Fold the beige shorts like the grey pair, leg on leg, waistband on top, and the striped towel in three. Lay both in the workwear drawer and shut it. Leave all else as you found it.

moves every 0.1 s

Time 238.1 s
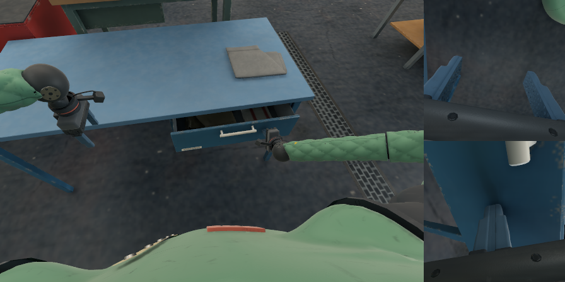C558 R568716404485550585491414550000e664607315 L402638343500600500517500401080e310552262 E490558

R496498523e490505512
R496498521e490504512
R497498518e490505511
R497498517e490505510
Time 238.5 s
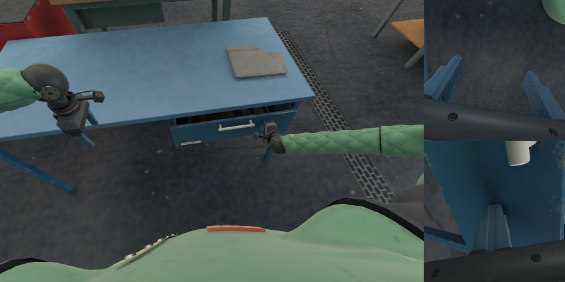C558 R566716412485551585491414550000e661608319 L402638343500600500517500401080e310552262 E490558

R497498514e491505508
R498498511e492504507
R498498509e493504507
R499498506e494504506
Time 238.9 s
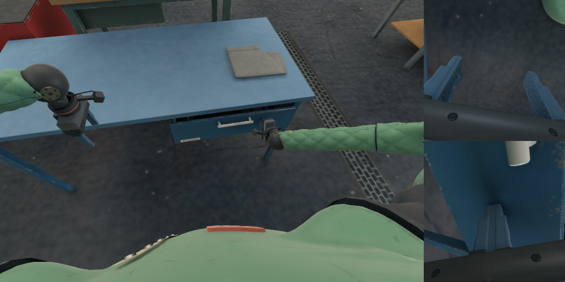C558 R565716417485551585491414550000e659608321 L402638343500600500517500401080e310552262 E490558

R499498503e495503504
Re496503503
hold
hold
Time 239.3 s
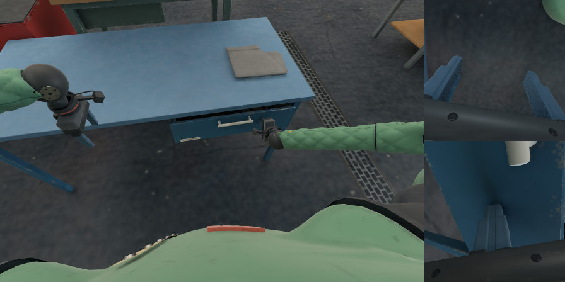C558 R565716417485550585491414550000e659608321 L402638342500600500517500401080e310552262 E490558

R500498501
R499498502
R499498503
R499498504
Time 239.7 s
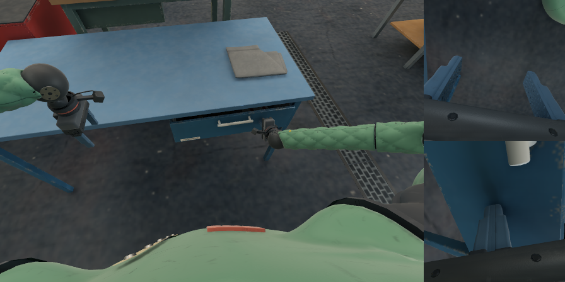C558 R565716418485551585491414550000e659609322 L402638343500600500517500401080e310552262 E490558

R499498504
R499498504
R499498504
R499498505
